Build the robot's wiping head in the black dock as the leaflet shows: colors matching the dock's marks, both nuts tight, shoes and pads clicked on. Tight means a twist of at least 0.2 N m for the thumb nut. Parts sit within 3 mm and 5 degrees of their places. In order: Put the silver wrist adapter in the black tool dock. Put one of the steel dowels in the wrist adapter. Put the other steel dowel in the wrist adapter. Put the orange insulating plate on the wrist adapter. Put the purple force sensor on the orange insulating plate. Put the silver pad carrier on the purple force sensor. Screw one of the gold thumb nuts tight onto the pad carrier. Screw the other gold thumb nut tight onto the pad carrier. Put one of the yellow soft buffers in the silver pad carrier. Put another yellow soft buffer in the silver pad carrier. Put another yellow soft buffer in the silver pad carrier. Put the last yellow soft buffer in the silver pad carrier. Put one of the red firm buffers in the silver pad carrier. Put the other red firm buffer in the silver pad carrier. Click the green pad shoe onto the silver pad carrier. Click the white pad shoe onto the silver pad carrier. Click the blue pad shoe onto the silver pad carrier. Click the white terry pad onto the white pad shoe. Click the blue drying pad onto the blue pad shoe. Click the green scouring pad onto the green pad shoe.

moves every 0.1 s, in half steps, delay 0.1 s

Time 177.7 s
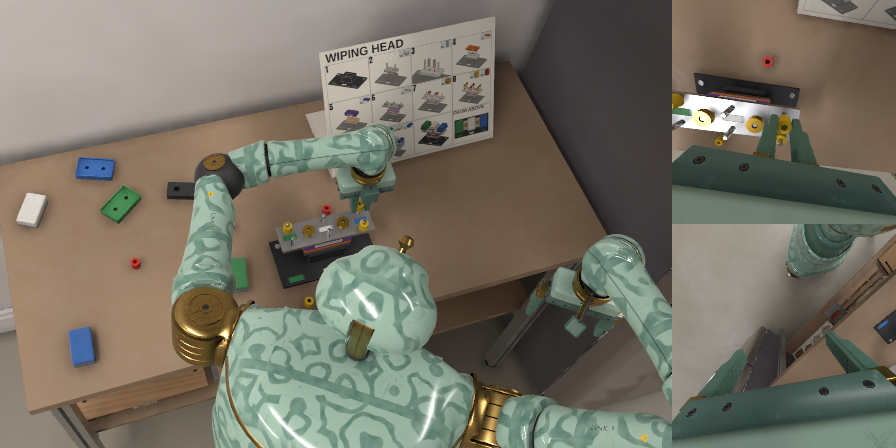C559 R628802387500600500405500530110e642735316 L544848466500600500597500524018e475803450

L499512498
L500512500
L500512500
L500512500
L500512500
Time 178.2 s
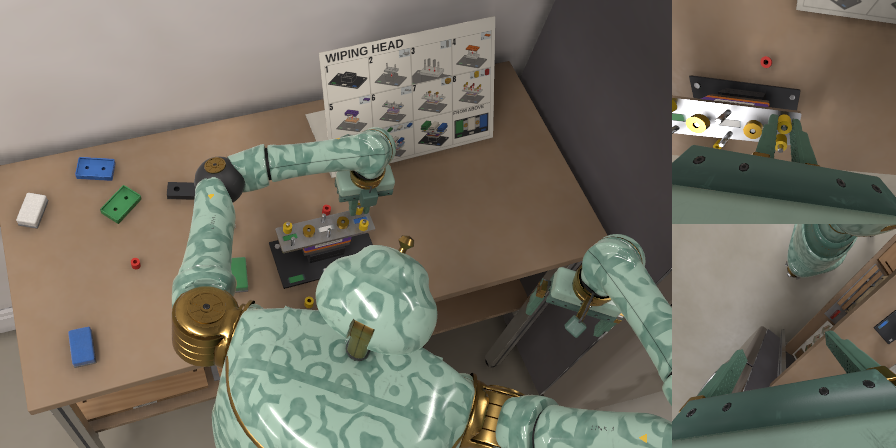C559 R628802387500600500405500530110e642735316 L544852466500600499597500523018e475805450

L499510498
L501508497
L500504500
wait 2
L500500500
hold
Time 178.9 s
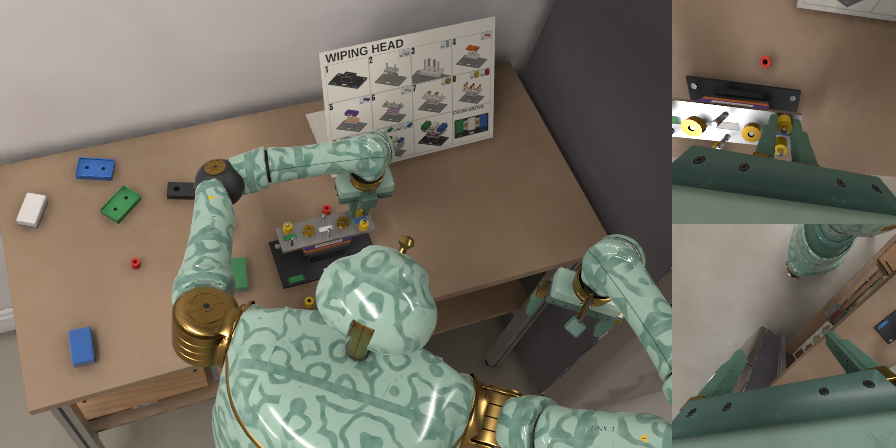C559 R628802387500600500405500530110e642735316 L544853466500600499597500523018e475806450

hold
hold
L500500500500500500509
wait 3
L499490498
L499468498
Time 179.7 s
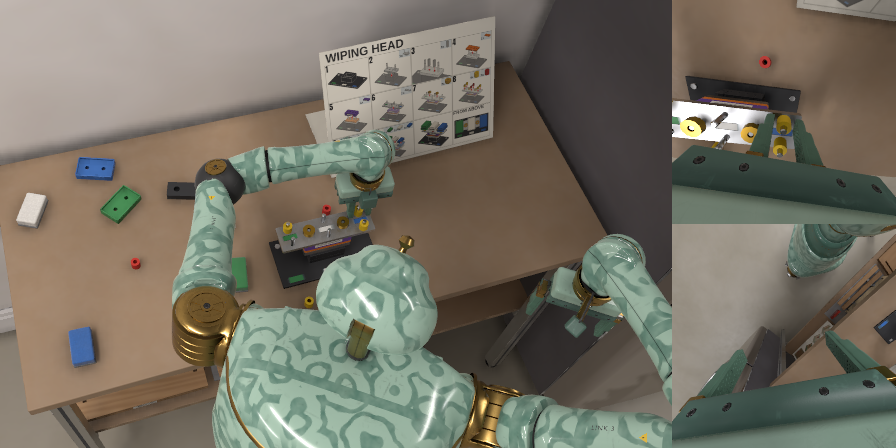C559 R628802387500600500405500530110e642735316 L544853466500600499597500523027e475806450

L492452486
L476454456500504500500
L459468426500508500500
L450490408500512500500
L446506399498514501514
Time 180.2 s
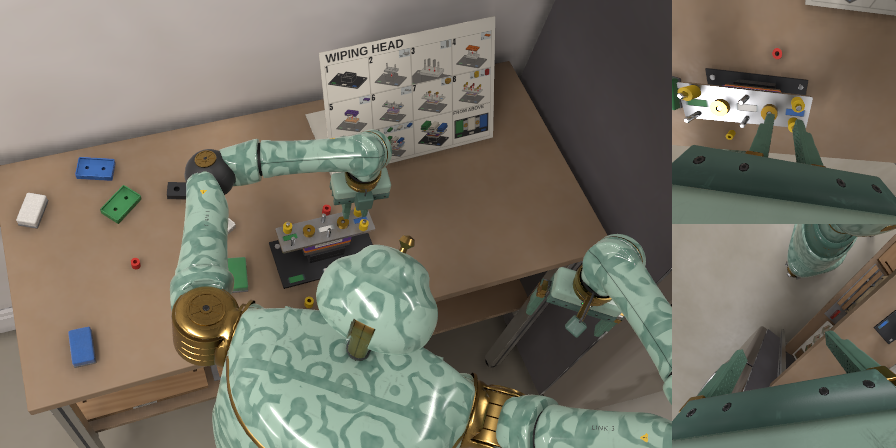C559 R628802387500600500405499530110e642735316 L539844456501600500598499520027e466799450

L445518397499514503500
L446526399499514503500e457518489
L447538403498514501500
L453554411498514501500
L464572433498514501500
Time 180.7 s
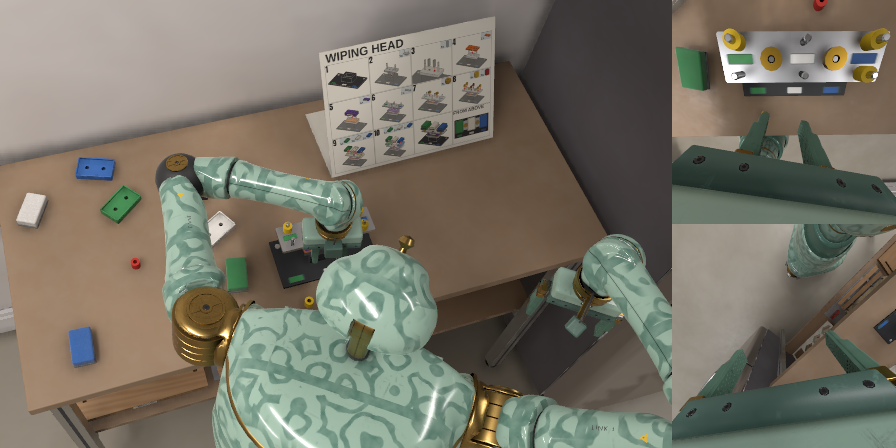C559 R628802387500600500405499530110e642735316 L525851431501600501600499507041e455804447

L477576455498510501500
L489568479498506501500
L497548493500504500500
L499522498
hold
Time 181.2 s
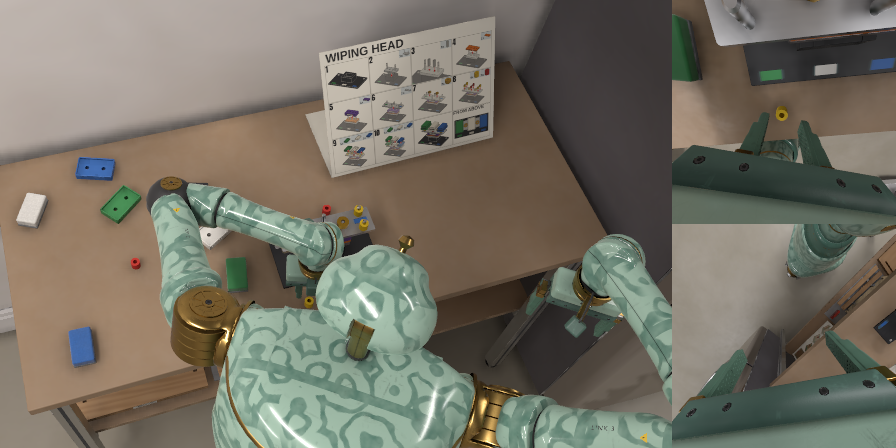C559 R628802387500600500405500530110e642735316 L521867423500600500600500500041e452816443

hold
L497518499
L494536496
L494542496
L497534497e491532484
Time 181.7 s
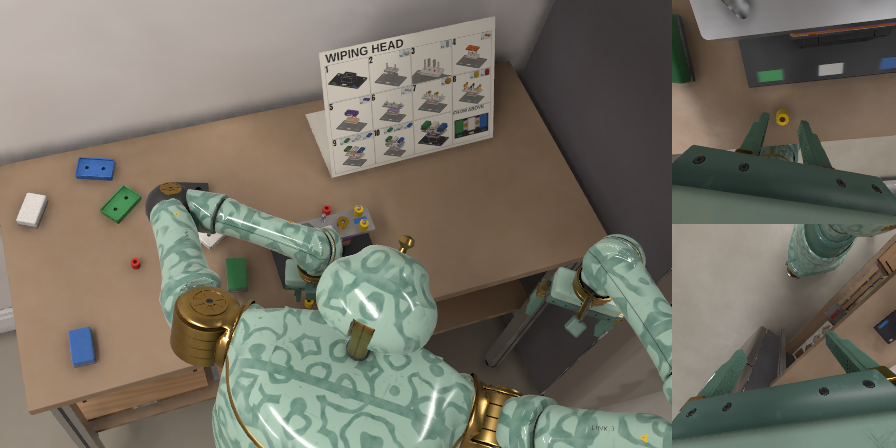C559 R628802387500600500405500530110e642735316 L521872422500600500600500500041e451820441

L499520498
hold
hold
L500500500500502500474
hold
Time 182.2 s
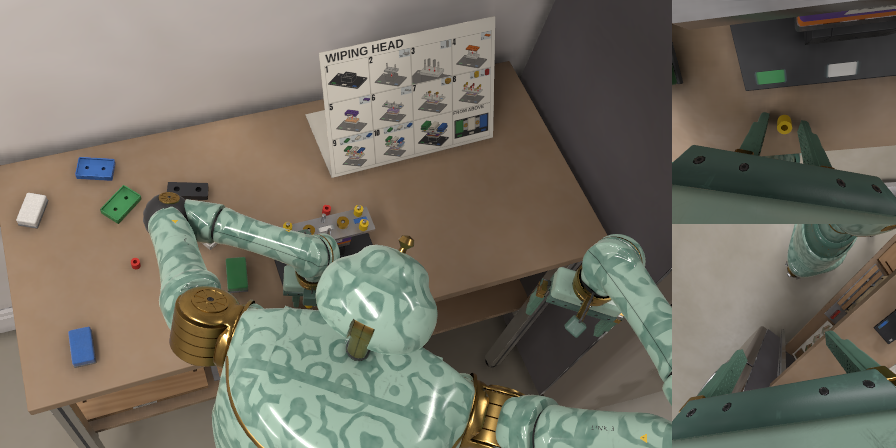C559 R628802387500600500405500530110e642735316 L520875422500600500600500500041e450823440

hold
hold
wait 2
L499476503
L495452509500498500500
L489432526500496500500
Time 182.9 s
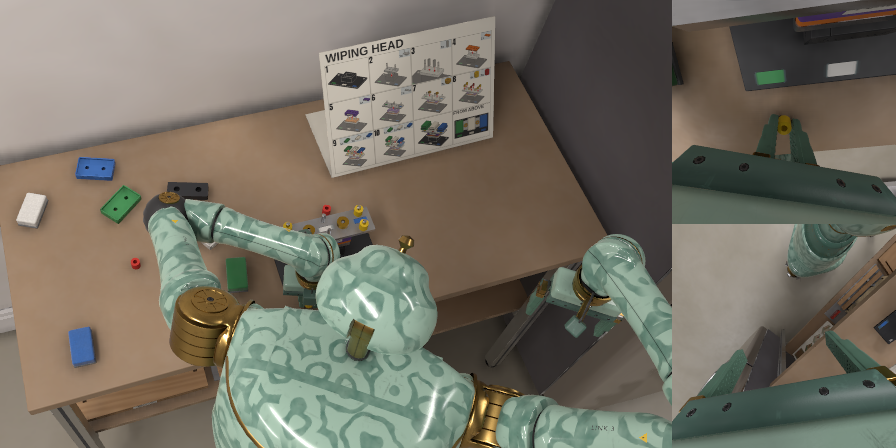C559 R628802387500600500405500530110e642735316 L520871423500600500600500500017e450819441

L481422542500494500500
L474418558500494500500
L472418563500494500500
L472426565500494500500
L475436560500494500500
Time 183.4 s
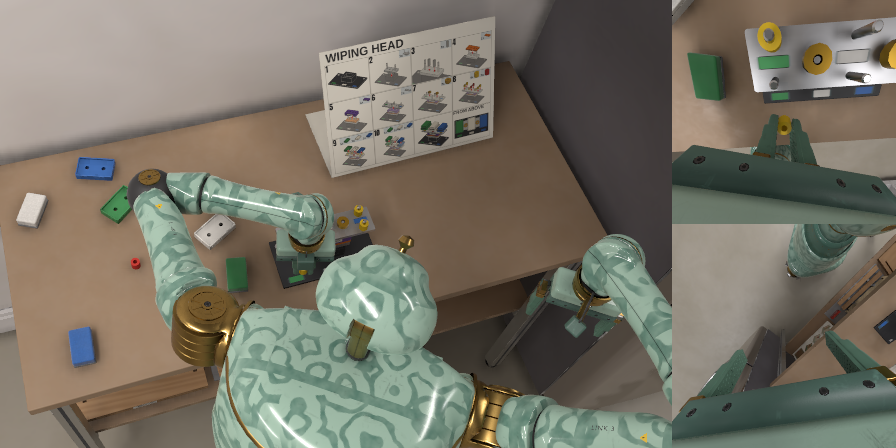C559 R628802387500600500405500530110e642735316 L515852435501600500600499505017e442803442

L478460548
L485482532
L492498516501498502500
hold
L500500500
